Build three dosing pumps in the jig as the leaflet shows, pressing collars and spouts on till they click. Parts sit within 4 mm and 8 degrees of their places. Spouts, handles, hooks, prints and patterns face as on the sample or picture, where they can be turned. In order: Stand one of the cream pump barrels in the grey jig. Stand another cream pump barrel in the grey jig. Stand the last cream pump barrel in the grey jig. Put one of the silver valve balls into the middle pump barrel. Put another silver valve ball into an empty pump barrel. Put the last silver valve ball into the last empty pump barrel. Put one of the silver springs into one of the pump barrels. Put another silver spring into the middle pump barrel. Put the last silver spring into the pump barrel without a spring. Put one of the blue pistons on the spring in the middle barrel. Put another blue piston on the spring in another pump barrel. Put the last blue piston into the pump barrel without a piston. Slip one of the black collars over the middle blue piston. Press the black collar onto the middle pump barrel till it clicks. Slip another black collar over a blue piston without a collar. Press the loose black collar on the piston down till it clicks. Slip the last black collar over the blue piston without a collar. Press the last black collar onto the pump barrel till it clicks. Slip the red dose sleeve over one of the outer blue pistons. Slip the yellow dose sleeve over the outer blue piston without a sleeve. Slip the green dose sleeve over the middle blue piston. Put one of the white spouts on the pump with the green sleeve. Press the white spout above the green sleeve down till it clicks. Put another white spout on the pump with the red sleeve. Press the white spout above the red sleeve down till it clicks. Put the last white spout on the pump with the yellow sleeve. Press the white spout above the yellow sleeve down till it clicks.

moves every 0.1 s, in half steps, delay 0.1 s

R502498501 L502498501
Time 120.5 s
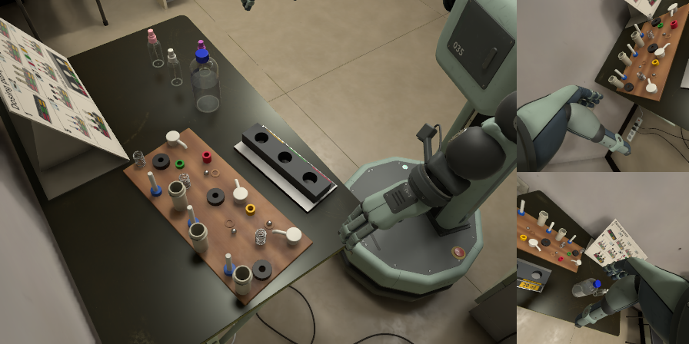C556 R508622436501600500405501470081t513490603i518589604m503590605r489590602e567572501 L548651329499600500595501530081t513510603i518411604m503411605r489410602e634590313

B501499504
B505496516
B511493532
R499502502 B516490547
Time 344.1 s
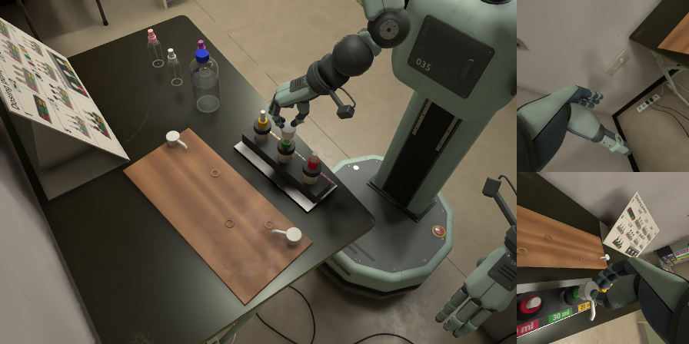C556 R518664394501600502401500511012t513527604i520553605m505552605r492534555e538567432 L577651300499600500573501568081t513510603i518411604m503411605r489410602e661590323

Rt501510497i499495499m500495498r500500499
Rt500499500i500500501m500499500r500500501
Rt500503500i500498500m500498500r500500501
R500500503t501511496i499494498m500495498r500500498
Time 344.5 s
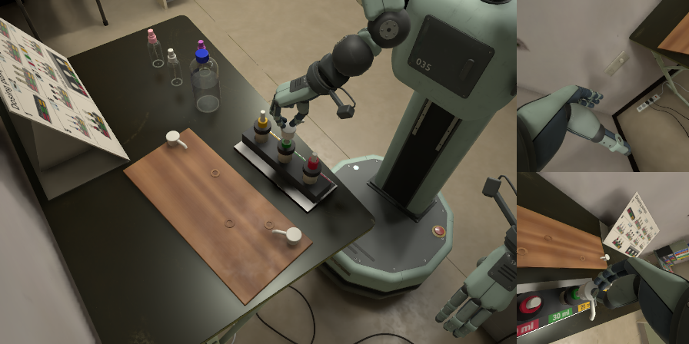C556 R518664394501600502401500511008t513530603i519551605m505549605r492534556e538567432 L577651300499600500573501568081t513510603i518411604m503411605r489410602e661590323

R500506503500498500500t500498501i500499500m500501501r499500500
R502510501i501502500m500503501r500500501
R502512501i501504501r500500501
R503514502
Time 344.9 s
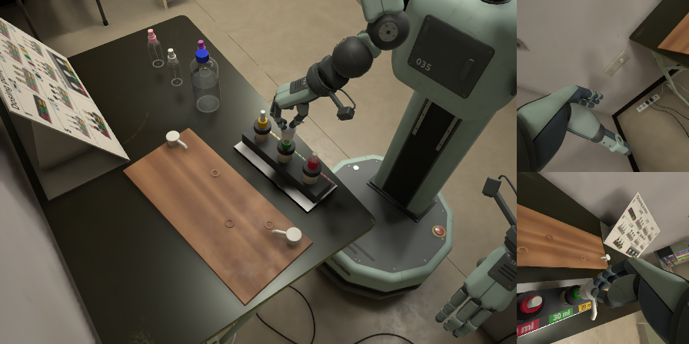C556 R518665394500600502401500510004t513532603i519548604m505549604r492534556e538567431 L577651300499600500573501568081t513510603i518411604m503411605r489410602e661590323

R505520504t499495501i501503501m500503501
R505524504t499494502i501504502
R505528504501498498500t499493502
R502530504i501505502m500504502
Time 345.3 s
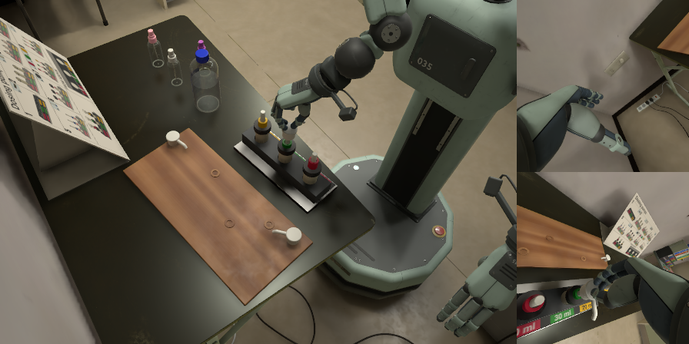C556 R519666393499600501401499510005t513531603i519548604m505549604r492534555e538567430 L577651300499600500573501568081t513510603i518411604m503411605r489410602e661590323

Rt499492502i501506502
R503528505t499491502i501507502
Rm501504502
Rt499490503i502508503m501505503
R502526504t499489503i502509503
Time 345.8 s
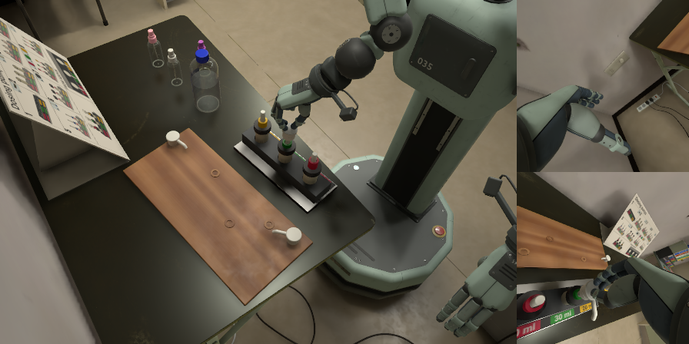C556 R519666394499600501400499510005t513531604i520548605m505550604r492534555e538567430 L577651300499600500573501568081t513510603i518411604m503411605r489410602e661590323

R500518503
R499508504t499487503i502510502m500505503
R498500503i502510502m500505503
R499494504t499490501m500504502
R500492503t500500499i499497499
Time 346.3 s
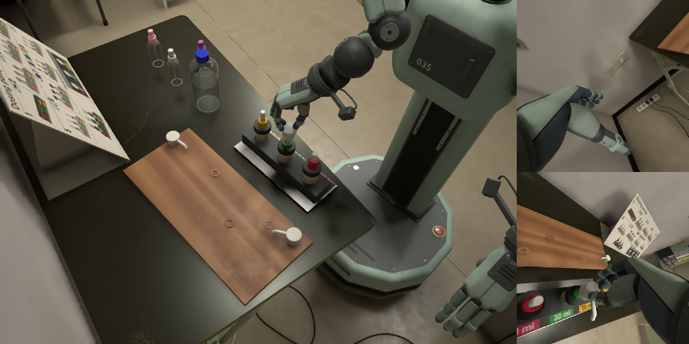C556 R518665394500600502400500510021t512521606i521557607m505552606r492534555e538567432 L577651300499600500573501568081t513510603i518411604m503411605r489410602e661590323

Rt500506499i499494499m500501500
Rt500508498m500497498
Ri499497499
hold
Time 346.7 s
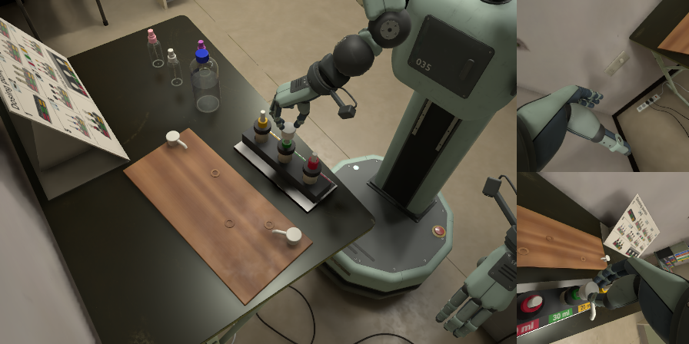C556 R518664394500600502400500509016t512525605i521553606m505554607r492534555e538566432 L577651300499600500573501568081t513510603i518411604m503411605r489410602e661590323

Rt500499500i500501499m500501499
Rt500495500i500505500m500505499
Rt500491500i500509500m500508500
Rt500489500i500511500m500510500
Rt500489500i500510500m500510500
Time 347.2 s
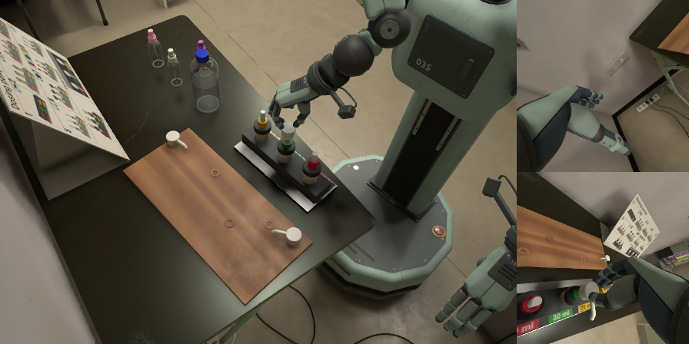C556 R518664394500600502400500509024t512522604i520558605m505558605r492534555e538566432 L577651300499600500573501568081t513510603i518411604m503411605r489410602e661590323

hold
hold
hold
R500502503
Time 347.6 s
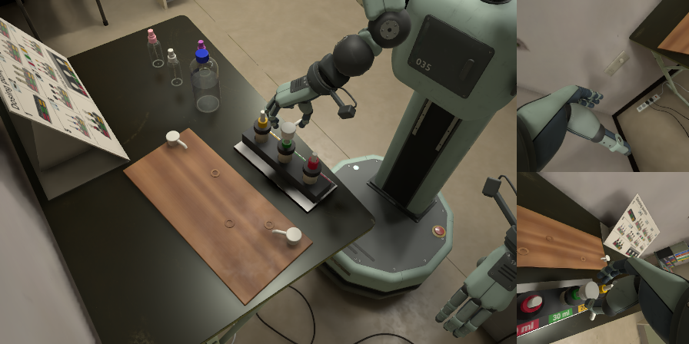C556 R518664394500600502400500509040t512513604i520566605m505566605r492534555e538566432 L577651300499600500573501568081t513510603i518411604m503411605r489410602e661590323

R501510506499500502500
R501520506498500506500
R500524503
R500522503
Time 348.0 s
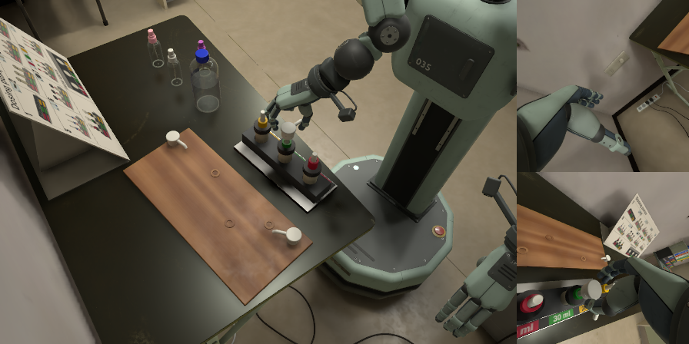C556 R518668394498600501400498509041t512513604i520566605m505566605r492534555e539568429 L577651300499600500573501568081t513510603i518411604m503411605r489410602e661590323

R500514503
hold
hold
hold
Rt501503500i500498500m500499500
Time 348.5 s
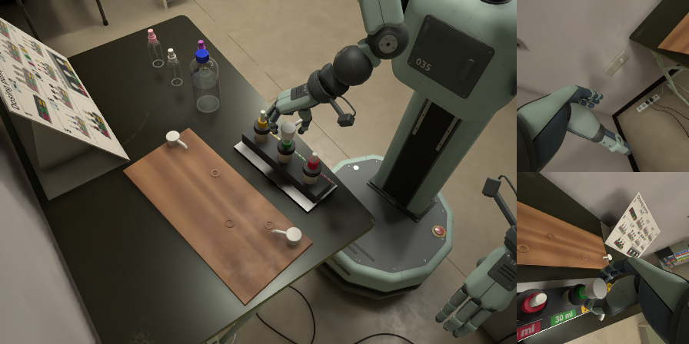C556 R518670394498600501400498509041t512513604i520566605m505566605r492534555e538569428 L577651300499600500573501568081t513510603i518411604m503411605r489410602e661590323

Rt501506500i500495500m500495500
Rt500509500i500492500m500492500
Rt500510500i500490500m500490500
Rt500504500i500495500m500495500
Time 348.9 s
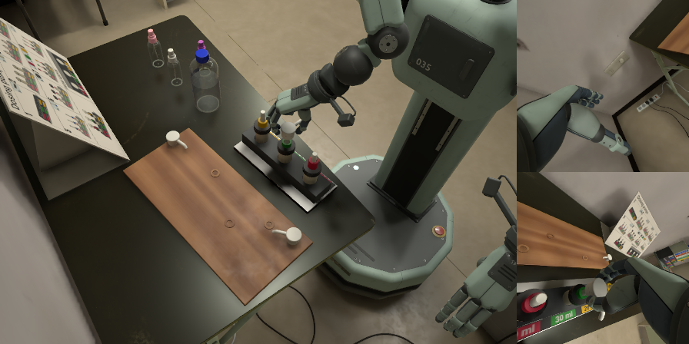C556 R518670394498600501400498509025t513520604i520558605m505559605r492534555e538569428 L577651300499600500573501568081t513510603i518411604m503411605r489410602e661590323

Rt500498500i500499500m500495500
Rt500503499i500498499m500499499
Rt501509498i499497499m500498499r500500498
R500498503t501510498i499496499
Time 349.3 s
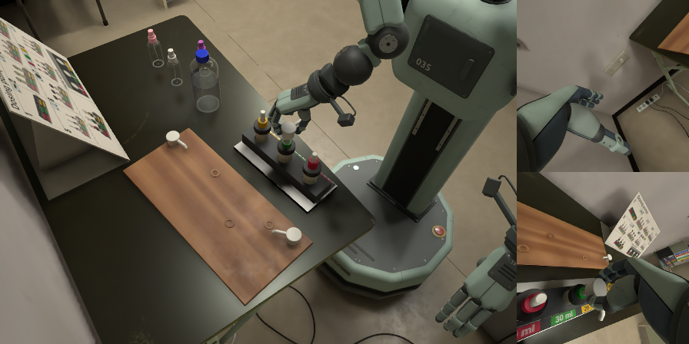C556 R518670394498600501400498509024t512520604i520557605m505557605r492534555e538569428 L577651300499600500573501568081t513510603i518411604m503411605r489410602e661590323

R500492503r500500497
R500484503i500495499m500497499
R500478503r500500498
R500476503r500500498
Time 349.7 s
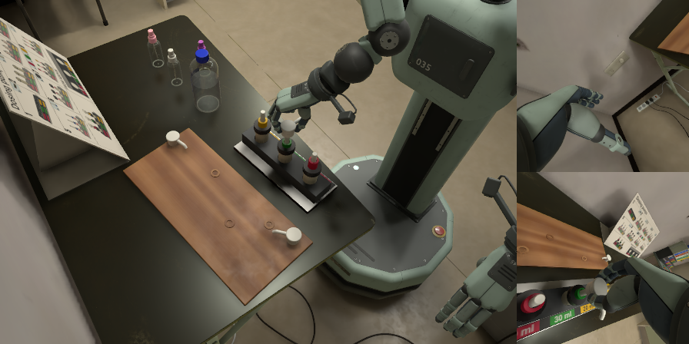C556 R518667394498600501400498509023t513522604i520557605m506557605r492534552e539567430 L577651300499600500573501568081t513510603i518411604m503411605r489410602e661590323

R500478503
R500482503r500500498
R500490503
Rr500501498
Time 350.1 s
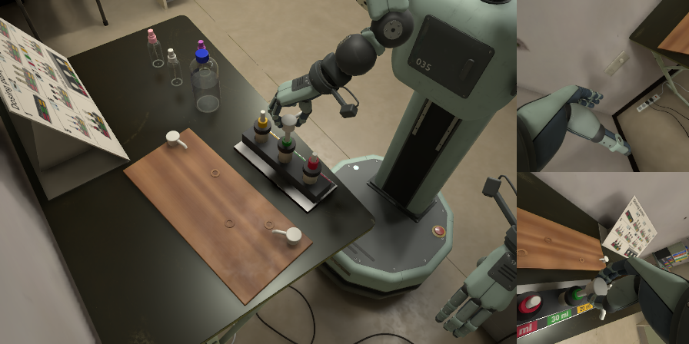C556 R518663394498600501400498509023t513522604i520557605m506557605r492534550e540566432 L577651300499600500573501568081t513510603i518411604m503411605r489410602e661590323

hold
R500498503
Rr500501498
hold
hold
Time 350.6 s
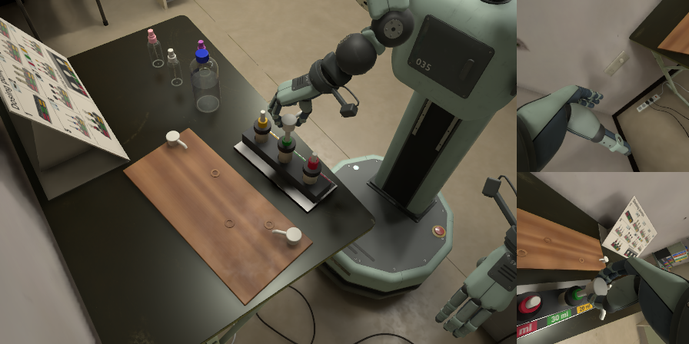C556 R518663394498600501400498509023t513522604i520557605m506557605r492535548e540566432 L577651300499600500573501568081t513510603i518411604m503411605r489410602e661590323

R499498504
hold
hold
R500498503
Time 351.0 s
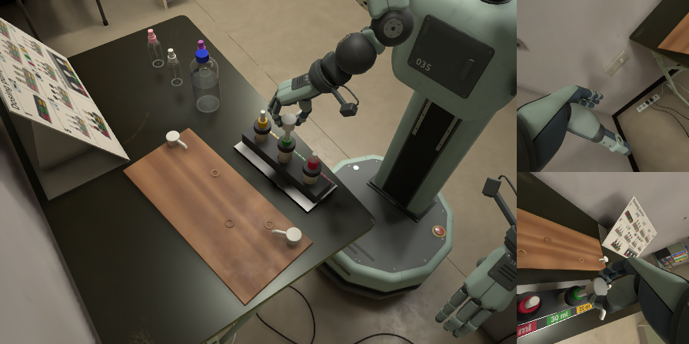C556 R518663394498600501400498509023t513522604i520557605m506557605r492536547e540566433 L577651300499600500573501568081t513510603i518411604m503411605r489410602e661590323

hold
R500504503
R500512503500496500500
R500520503500494500500
R500522503500494500500
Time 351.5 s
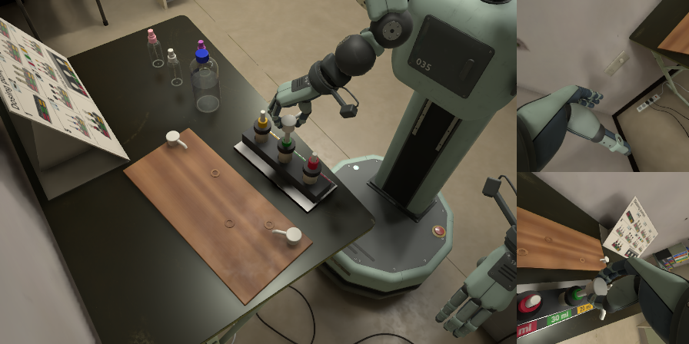C556 R518666394498600501400498507023t513522604i520557605m506557605r492536547e539567431 L577651300499600500573501568081t513510603i518411604m503411605r489410602e661590323

R500522503500494500500
R500518503
R500512503
hold
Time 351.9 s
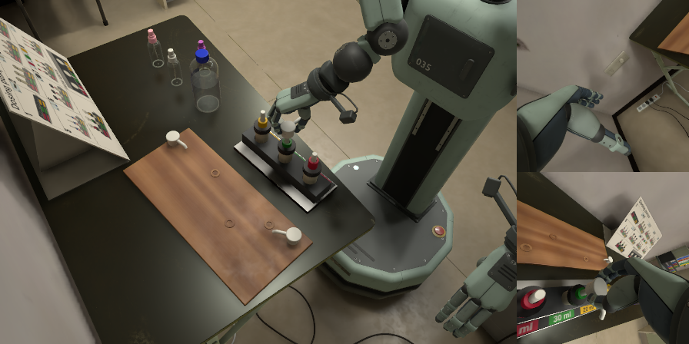C556 R518670394498600502400498505023t513522604i520557605m506557605r492536547e538568429 L577651300499600500573501568081t513510603i518411604m503411605r489410602e661590323

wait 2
R500500503t500504500i499498500m500498500
Rt500499500i500499500m500499500
Ri500501500m500501500
hold
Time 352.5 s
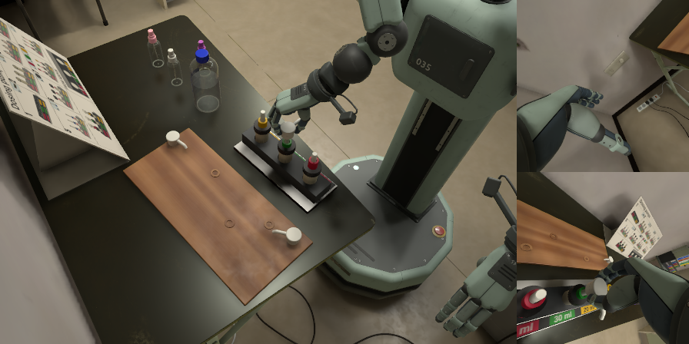C556 R518670394498600501400497505024t512520604i520557605m506557605r492536547e538569428 L577651300499600500573501568081t513510603i518411604m503411605r489410602e661590323

Rt500500499i500502500m500502500
Rt500499500m500502500
Rt500495500i500505500m500505500
Rt500492501i500508500m500508500r500499504
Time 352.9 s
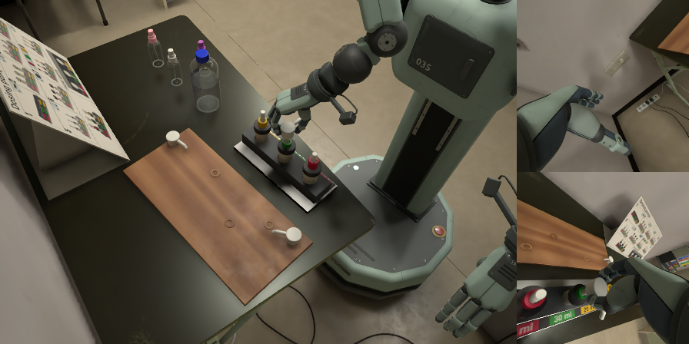C556 R518670394498600501400498505027t512519604i520559605m506559605r492536547e538569428 L577651300499600500573501568081t513510603i518411604m503411605r489410602e661590323

Rr500499505
Rr500500506
Rt500498500r500499505
Ri499501500
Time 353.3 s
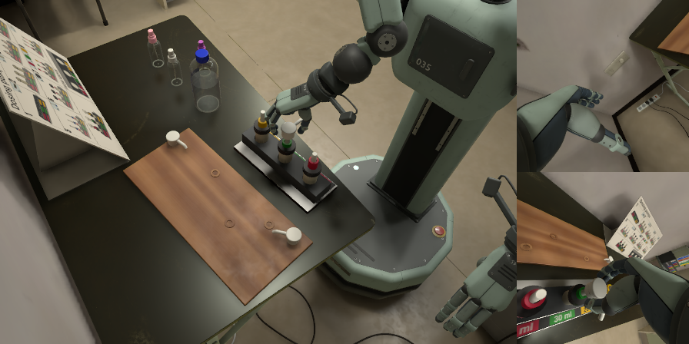C556 R518670394498600501400498505042t512512605i520566605m506567605r492535552e538569428 L577651300499600500573501568081t513510603i518411604m503411605r489410602e661590323

Rr500499502
hold
R500490503
R500472503e497490520
R501468498500492500500
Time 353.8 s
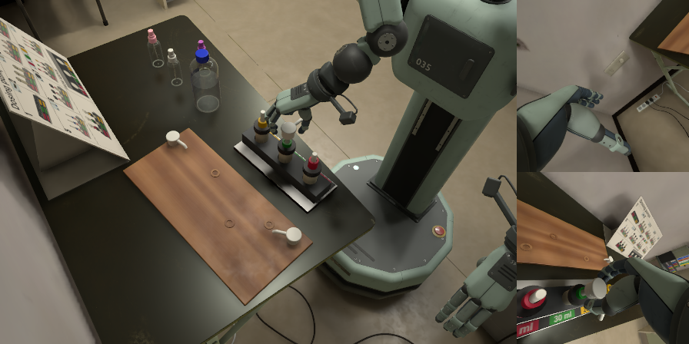C556 R518668394498600502400498505043t512512605i520567605m506567605r492534555e538567430 L577651300499600500573501568081t513510603i518411604m503411605r489410602e661590323

R502480491501476498500
R501498476501460498500
R502512461501450498500
R504520452501444498500
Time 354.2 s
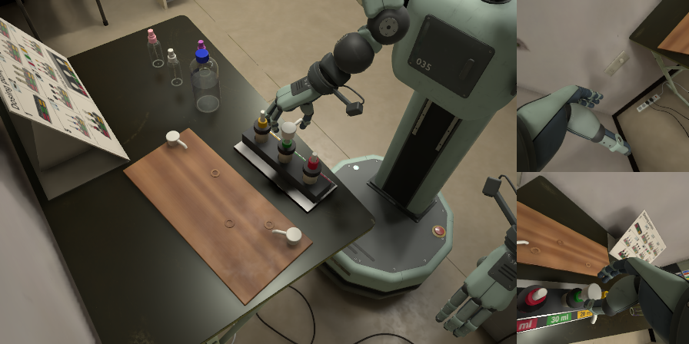C556 R519665391498600502401498488043t512512605i519567605m506567605r492534555e537566434 L577651300499600500573501568081t513510603i518411604m503411605r489410602e661590323

R504522450500440497500
R504522452500440497500
R504520452500440500500
R504520450500440500500
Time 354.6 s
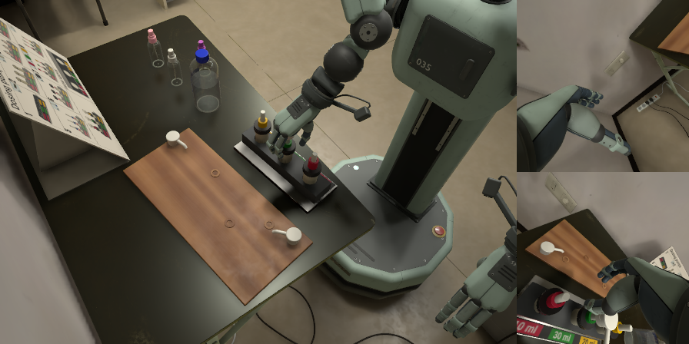C556 R519670379499600502417501444043t512512605i519567605m506567605r492534555e527572436 L577651300499600500573501568081t513510603i518411604m503411605r489410602e661590323

R504522450501438498500
R505522451500440497500
R505522451500440497500
R505522451500440500500
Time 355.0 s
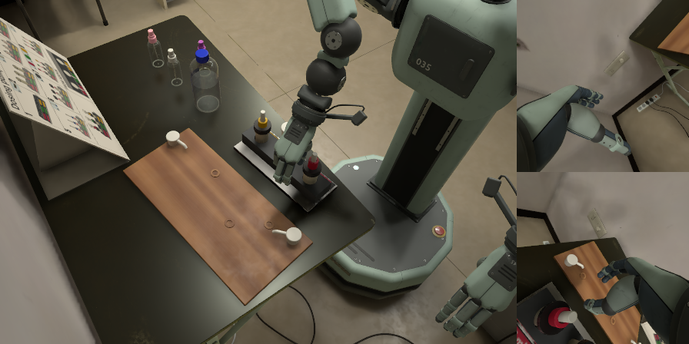C556 R520675369500600502445502417043t512512605i519567605m506567605r492534555e519578438 L577651300499600500573501568081t513510603i518411604m503411605r489410602e661590323

R504520450500438500500
R503520451500440497500e467550490
R504520452500440497500
R504520460498440499500
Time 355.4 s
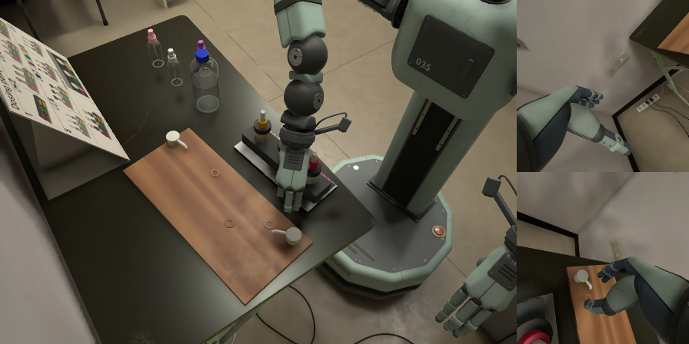C556 R521680357501600502491502400043t512512605i519567605m506567605r492534555e510589436 L577651300499600500573501568081t513510603i518411604m503411605r489410602e661590323

R503516470498440499500
R503520477498444499500
R503530477500454500500
R502538481500460500500
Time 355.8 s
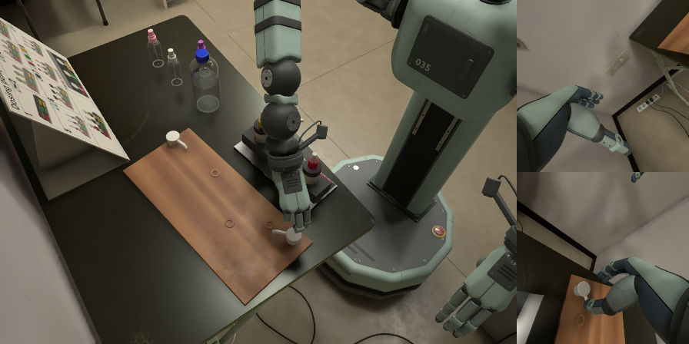C556 R521685350501600502533501406043t512512605i519567605m506567605r492534555e509596430 L577651300499600500573501568081t513510603i518411604m503411605r489410602e661590323

R501538488500462497500
R500528497498470499500
R499514502
hold
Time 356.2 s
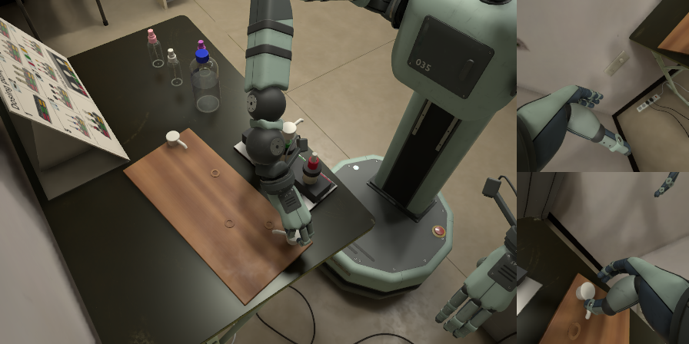C556 R521692347501600502555501416043t512512605i519567605m506567605r492534555e509602425 L577651300499600500573501568081t513510603i518411604m503411605r489410602e661590323

R502498501500500500500
hold
hold
R502508501499500502500
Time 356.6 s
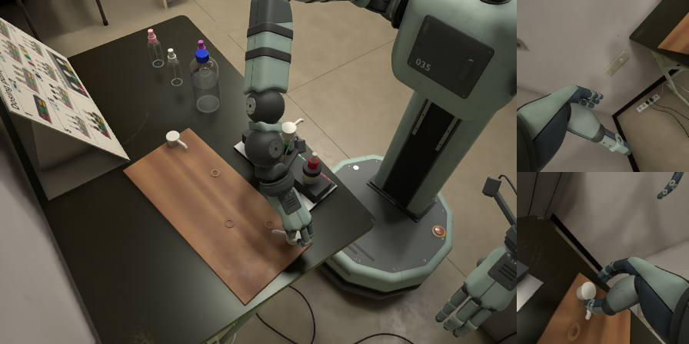C556 R521692347501600502555501416043t512512605i519567605m506567605r492534555e509602425 L577651300499600500573501568081t513510603i518411604m503411605r489410602e661590323

R502518501498500503500
R502526501
R502528501
R500526503
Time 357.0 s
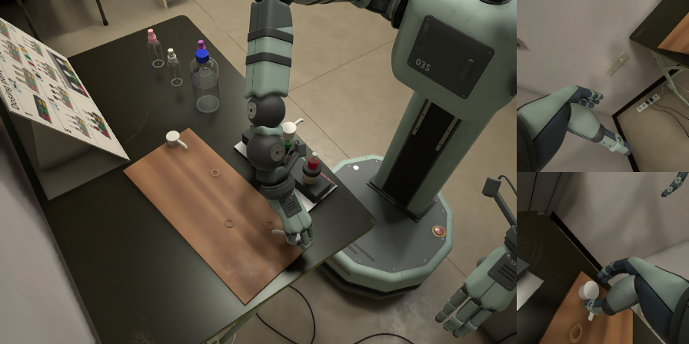C556 R521696346500600501555501417043t512512605i519567605m506567605r492534555e509605423 L577651300499600500573501568081t513510603i518411604m503411605r489410602e661590323

R500518503
R500510503
R500502503
hold
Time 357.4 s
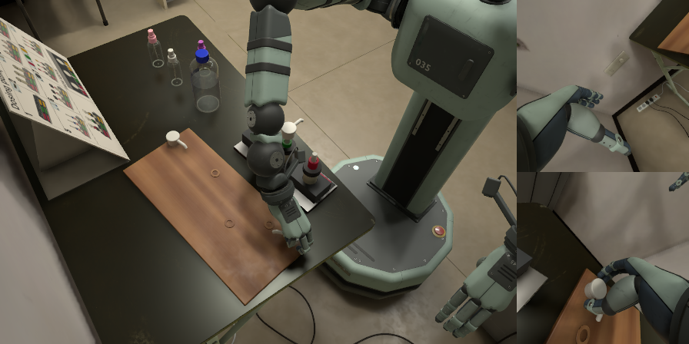C556 R522700347500600501555501416043t512512605i519567605m506567605r492534555e509607422 L577651300499600500573501568081t513510603i518411604m503411605r489410602e661590323

hold
Rt500502500i500498500m500498500
Rt500506500i500495500m500495500
Rt500509500i500492500m500492500
Rt500511500i500490500m500490500
Rt500502500i500499500m500499500
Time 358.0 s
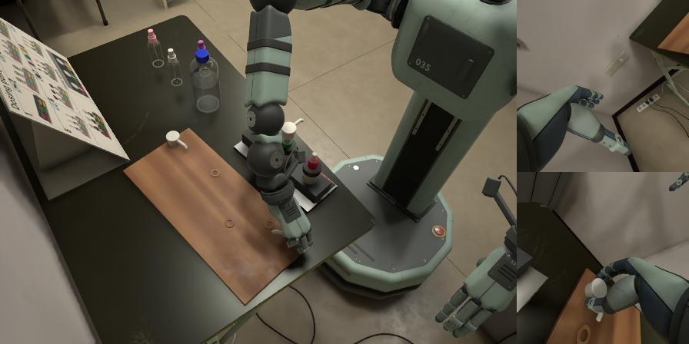C556 R522700347500600501555501416030t512518605i520561605m506561605r492534555e509607422 L577651300499600500573501568081t513510603i518411604m503411605r489410602e661590323

Rt501507498i500497499m499497499r500500499
R500496503500502500500t501508498i500496499m499497499r500500497
R500480503500510500500t501508498i500495499m500495499
R500462503500522500500t500506499i500495499
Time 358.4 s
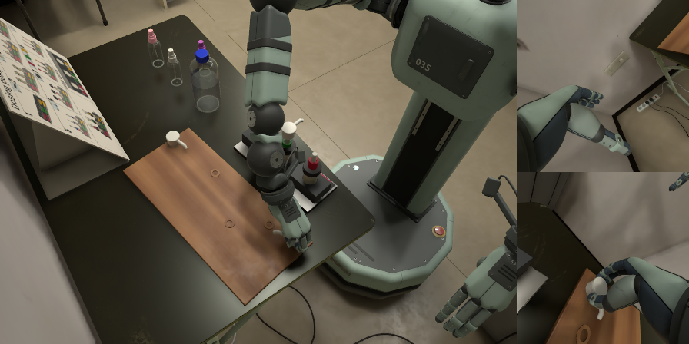C556 R522699347500600501554501416023t513523604i520558605m505558605r492534553e509606423 L577651300499600500573501568081t513510603i518411604m503411605r489410602e661590323

R500448503500538500500r500500498e499464524
R502440504499552502500r500500498e502458527
R502436507499558502500t500507498r500500498
R501438511500558500500
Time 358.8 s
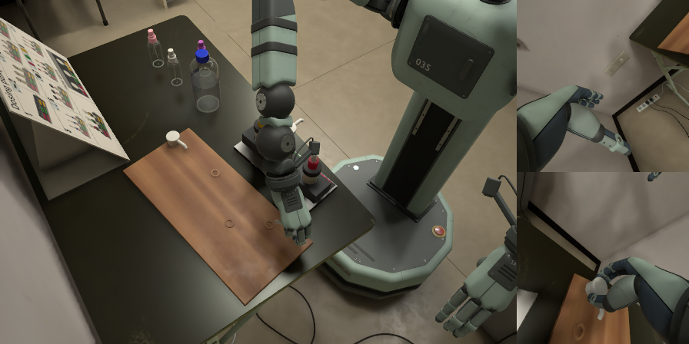C556 R522688347500600501526501403023t513522604i520558605m506557605r492534551e510596429 L577651300499600500573501568081t513510603i518411604m503411605r489410602e661590323

R504444518500558500500r500501498
R505452527499556502500
R507460533499556502500
R509468537500558500500t501507499r500501498
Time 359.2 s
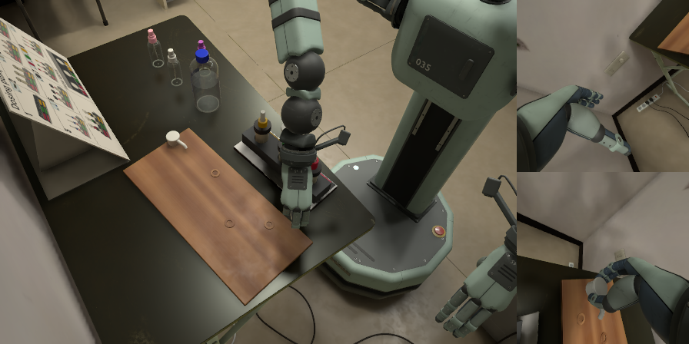C556 R522677351499600501484501401022t512522604i520558605m506558605r492534549e515586432 L577651300499600500573501568081t513510603i518411604m503411605r489410602e661590323

R510472546500560500500
R509472553500560500500e538464497
R510472556500560500500
R510472556500560500500
